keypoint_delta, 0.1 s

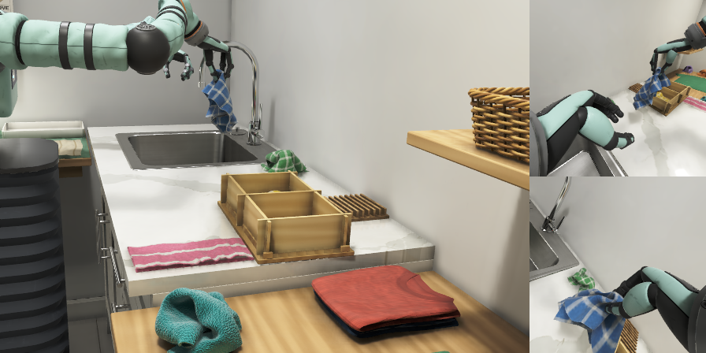R -108 153 1480, 15 99 9, 86 -17 48, 1, tips 12 29 106, 18 42 105, 4 43 106. L -251 172 1672, 0 71 -71, -100 0 1, 30, tips 13 -18 105, 18 -61 105, 3 -61 105. Base. Camera 443, 1 27 96, 100 -3 0

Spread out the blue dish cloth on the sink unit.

R500500500504498502496500498t501515495i499490496m499496498 L500500500t500500500i500500500m500500500 B500500500
